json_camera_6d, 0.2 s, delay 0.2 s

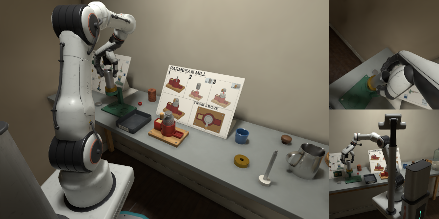R -319 -204 1014, 2 86 51, -95 -14 27, 53, tips 21 29 176, 34 104 178, 9 104 178, -14 57 93, -30 55 84. Base. Camera 1388, -1 -86 -51
{"arm": {"position": [-0.319, -0.204, 1.014], "rotation": [-0.303, 0.492, -0.816, -0.953, -0.139, 0.270], "gripper": 0.053, "thumb": [0.021, 0.029, 0.176], "index": [0.034, 0.104, 0.178], "middle": [0.009, 0.104, 0.178], "ring": [-0.014, 0.057, 0.093], "little": [-0.030, 0.055, 0.084]}, "base": [0.000, 0.000, 0.000]}

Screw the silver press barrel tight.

{"arm": {"position": [-0.320, -0.203, 1.016], "rotation": [0.268, 0.478, -0.837, -0.963, 0.143, -0.227], "gripper": 0.039, "thumb": [0.021, 0.035, 0.176], "index": [0.034, 0.098, 0.178], "middle": [0.009, 0.098, 0.178], "ring": [-0.014, 0.057, 0.093], "little": [-0.030, 0.056, 0.084]}, "base": [0.000, 0.000, 0.000]}
